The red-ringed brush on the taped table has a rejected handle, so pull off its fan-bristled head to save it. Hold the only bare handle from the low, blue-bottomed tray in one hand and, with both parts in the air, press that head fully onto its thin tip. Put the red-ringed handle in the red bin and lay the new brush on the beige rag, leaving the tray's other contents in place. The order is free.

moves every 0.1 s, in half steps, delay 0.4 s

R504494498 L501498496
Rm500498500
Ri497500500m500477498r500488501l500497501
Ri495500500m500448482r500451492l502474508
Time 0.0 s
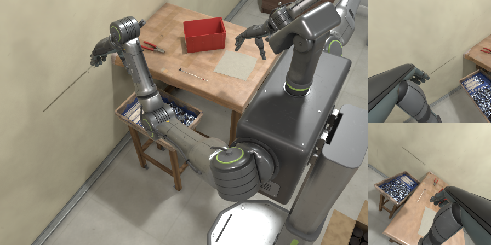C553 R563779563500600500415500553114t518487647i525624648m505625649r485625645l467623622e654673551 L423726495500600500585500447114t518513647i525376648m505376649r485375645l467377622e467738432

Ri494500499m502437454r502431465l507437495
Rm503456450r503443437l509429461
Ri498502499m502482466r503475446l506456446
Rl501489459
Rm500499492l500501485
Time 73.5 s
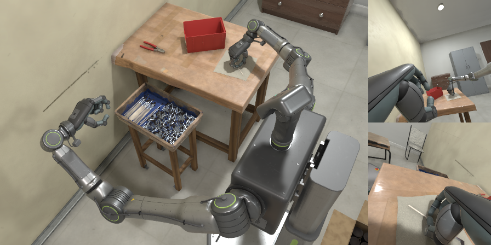C553 R558850613504600491408500461000t520544629i522567630m508553577r488549568l474549562e621795561 L412760465564563544482568429008t521463628i521425630m507448588r488452578l474454570e425790380

Rr500501504l500500502
Rm500500503r500500502
Rr500500502l501499501
Rm500500502r500499501
Rm500499502
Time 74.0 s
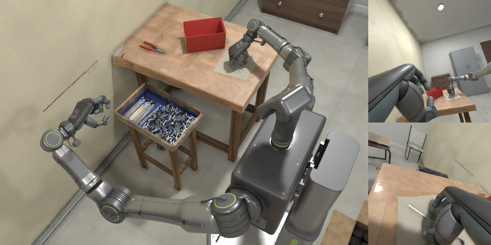C553 R558850613504600491408500461007t521538628i521573630m508553584r488549575l474547569e621795561 L412760465564563544482568429008t521463628i521425630m507448588r488452578l474454570e425790380

Rr500499501
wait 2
R499482497
R499464497
R498448496
R494440494
R480430490
R467420485
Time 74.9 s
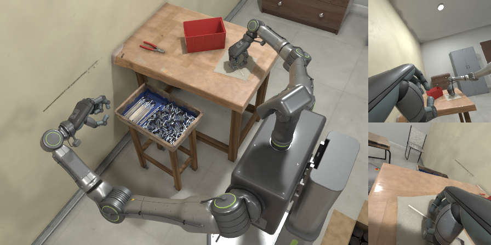C553 R558850613504600491408500461006t521539628i521573630m508552588r489548578l475546571e621795561 L412760465564563544482568429008t521463628i521425630m507448588r488452578l474454570e425790380

R448406478
R436396473
R430392471
R433398471
R444414476
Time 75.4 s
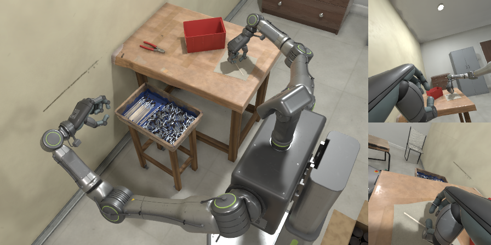C553 R556839612504600491408500461006t521539628i521573630m508552588r489548578l475546571e622790562 L412760465564563544482568429008t521463628i521425630m507448588r488452578l474454570e425790380

R458434480 L502498497
R474458488
hold
hold
hold
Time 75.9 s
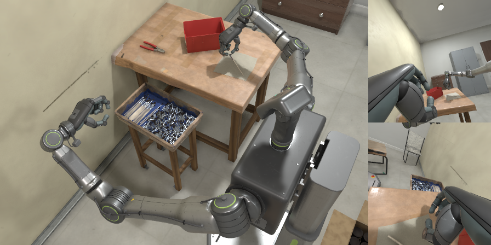C553 R543820608504600491408500461006t521539628i521573630m508552588r489548578l475546571e617784566 L412760465564563544482568429008t521463628i521425630m507448588r488452578l474454570e425790380

hold
hold
hold
hold
R501498496
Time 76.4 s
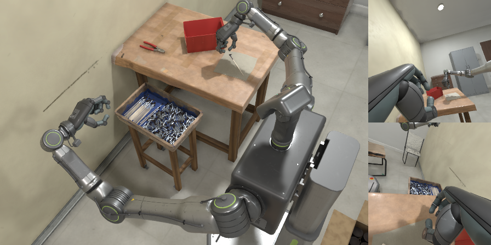C553 R540815607504600491408500461006t521539628i521573630m508552588r489548578l475546571e614783566 L412760465564563544482568429008t521463628i521425630m507448588r488452578l474454570e425790380

hold
hold
hold
hold
hold
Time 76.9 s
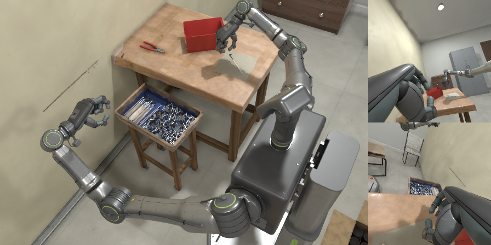C553 R540815607504600491408500461006t521539628i521573630m508552588r489548578l475546571e614783566 L412760465564563544482568429008t521463628i521425630m507448588r488452578l474454570e425790380

hold
